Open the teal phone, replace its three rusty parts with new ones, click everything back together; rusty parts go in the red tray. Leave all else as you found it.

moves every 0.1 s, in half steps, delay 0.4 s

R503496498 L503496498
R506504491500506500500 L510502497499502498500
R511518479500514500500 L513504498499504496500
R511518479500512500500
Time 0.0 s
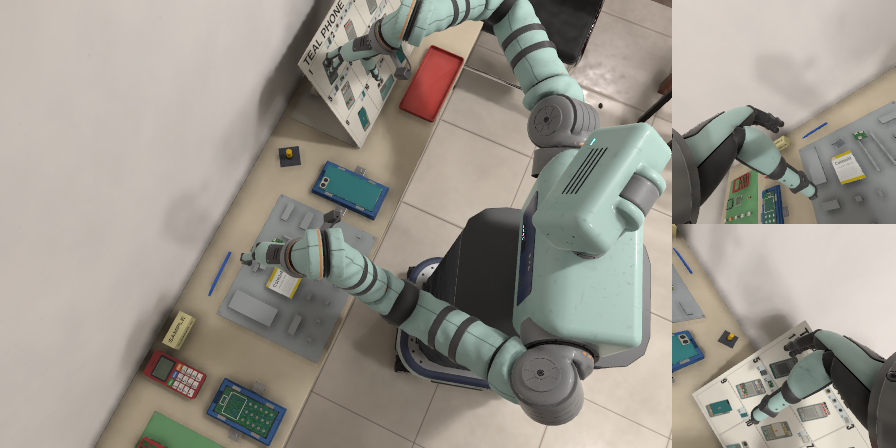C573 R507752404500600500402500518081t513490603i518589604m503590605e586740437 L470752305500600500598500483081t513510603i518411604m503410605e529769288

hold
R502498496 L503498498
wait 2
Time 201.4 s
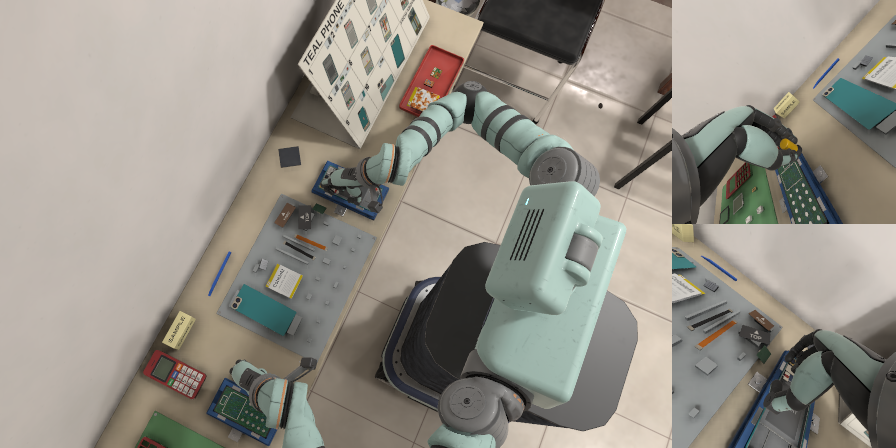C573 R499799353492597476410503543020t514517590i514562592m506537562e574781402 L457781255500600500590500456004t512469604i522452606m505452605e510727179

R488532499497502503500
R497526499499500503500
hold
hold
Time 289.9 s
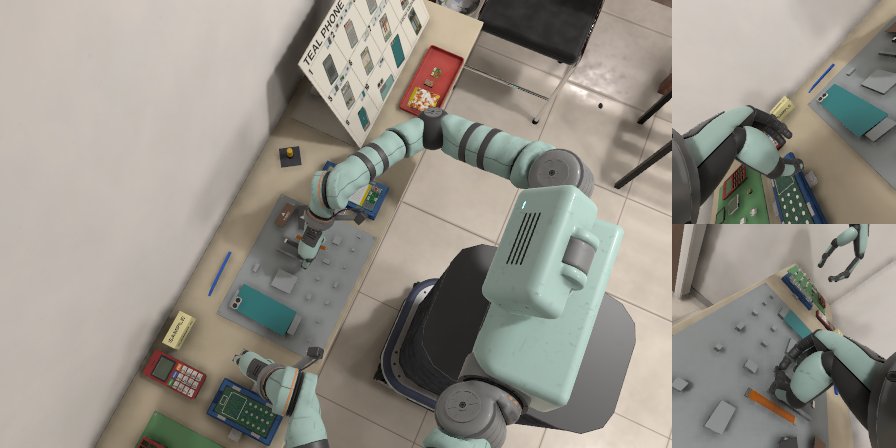C573 R484805321498600497447497415000t515530590i516546592m505538555e552778386 L460782260500600500590500457030t512482604i520439605m505439605e506730179

R516484515
R530472532501496502500
R548478553499494503500e542500542
R560490569498494501500t500503499i500497498e559508552
R566496575500494500500i501496498e567504555
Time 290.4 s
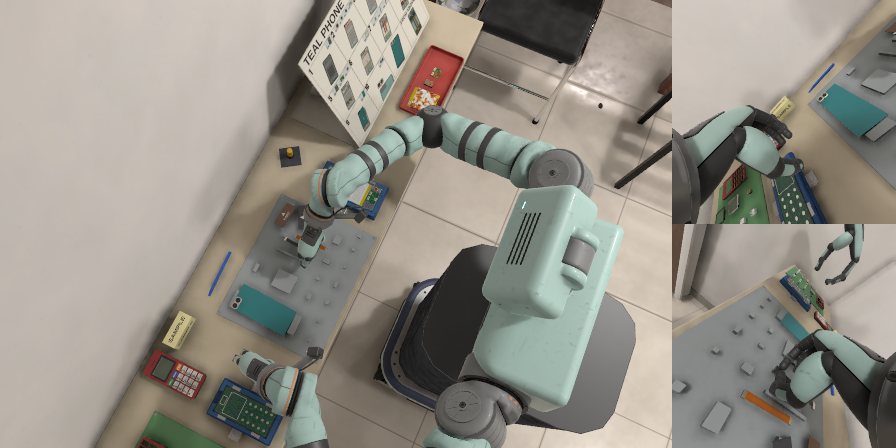C573 R484804321498600497447497415000t515530590i516546592m506537556e552777386 L460782260500600500590500457030t512482604i520439605m505439605e506730179

R566498577500494500500t500504499m500500499
R566498577500494500500
R565500574499494498500t501505498i501495498m500501498
R560504567499494498500i501495497
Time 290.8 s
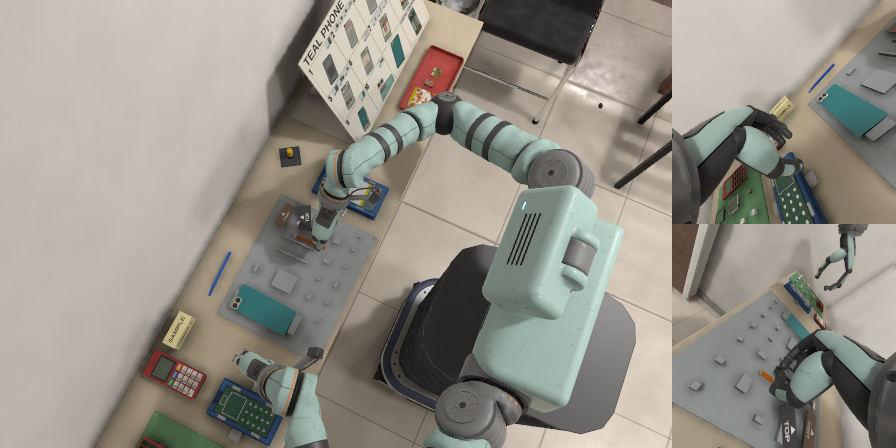C573 R493800331497600497450496414000t515530590i516546592m506537556e561777395 L460782260500600500590500457030t512482604i520439605m505439605e506730179

R549510559500494500500m500501498
R534524540
R517534518
R507522506t500504498i500496498
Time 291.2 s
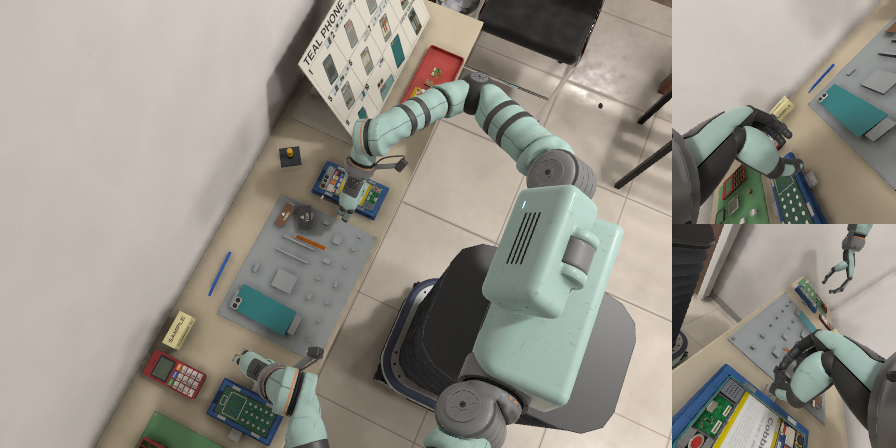C573 R507800348496600496453495412000t515530591i516546592m506537555e579776406 L460782260500600500590500457030t512482604i520439605m505439605e506730179

R503506501t500503498i500497498m500499501
Rm500499502
Rm500499503
hold
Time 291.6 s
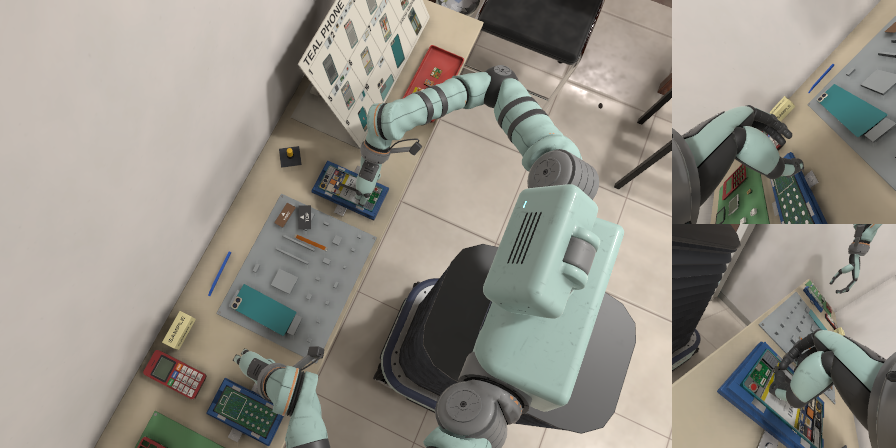C573 R515805357496600496456494411000t515530591i516546592m506538553e590777409 L460782260500600500590500457030t512482604i520439605m505439605e506730179

R501498497497502503500
R500500496496504506500
R501502497
R502504499
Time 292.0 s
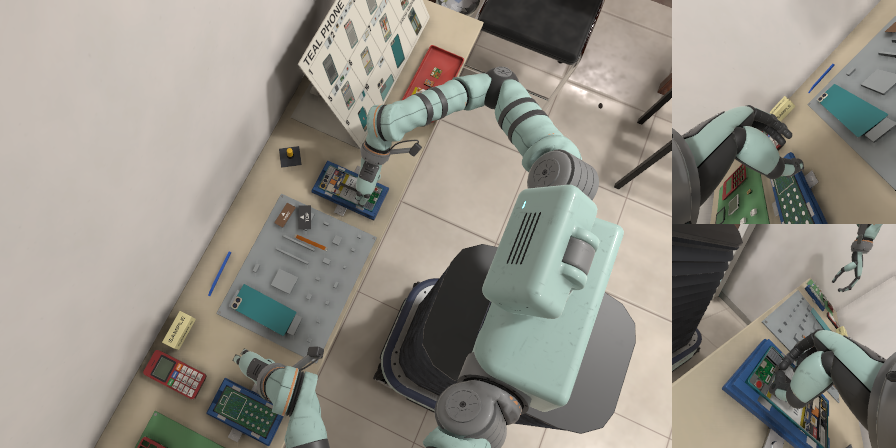C573 R515807357497600496456495410000t515530591i516546592m506537555e590777409 L460782260500600500590500457030t512482604i520439605m505439605e506730179

hold
hold
hold
Rt500502499i500498499
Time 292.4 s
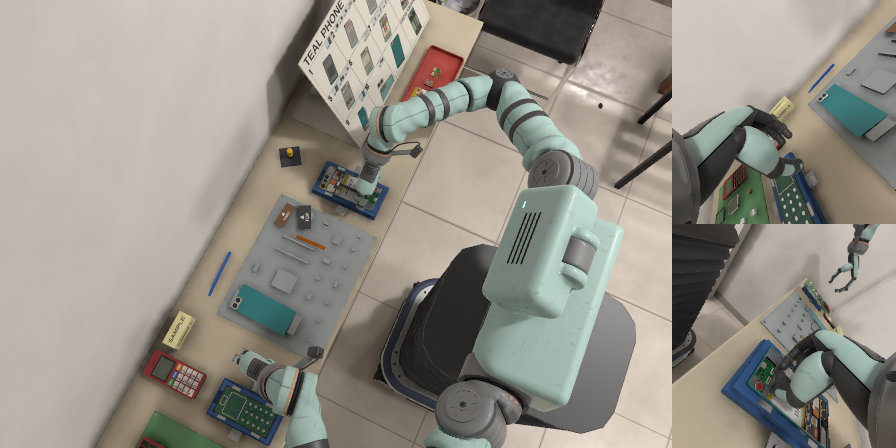C573 R515807356494600494454492411000t515530590i516546592m506537556e591779409 L460782260500600500590500457030t512482604i520439605m505439605e506730179

Rt500500501i500499500
Rt500499500i500501500
Rt500498500i500502500
Rt500497500i500504500
Rt500496500i499507500m500500502
